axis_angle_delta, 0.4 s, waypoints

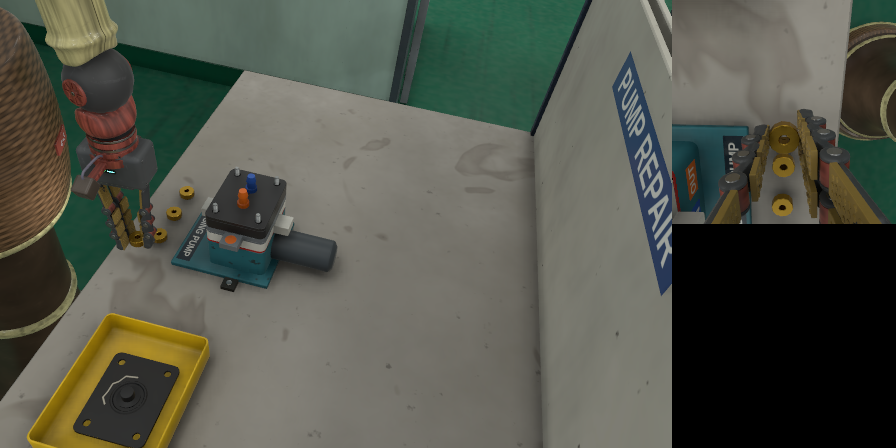R 352 -218 77, 1 0 -100, -95 31 -1, 25. Camera 524 -852 737, 16 69 -71, 99 -13 10

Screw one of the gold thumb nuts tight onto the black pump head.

position: 3.0 -0.4 9.0; rotation: 0.03 0.03 1.00 16.1; gripper: 1.4
